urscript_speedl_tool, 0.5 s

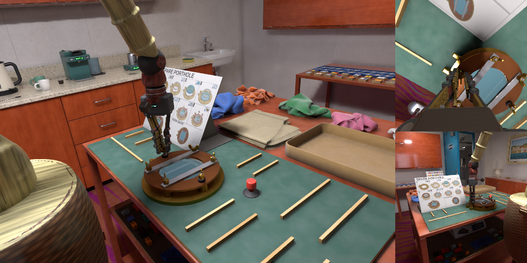R -144 392 801, 0 100 0, 96 0 -27, 13. Base. Camera 487, -3 40 92, 100 8 0

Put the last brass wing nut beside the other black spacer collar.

speedl(in_tool([-0.001, 0.001, 0.011, 0.00, 0.00, 0.00]), a=5)
rq_move(255)
set_base([0.000, 0.000, 0.000])
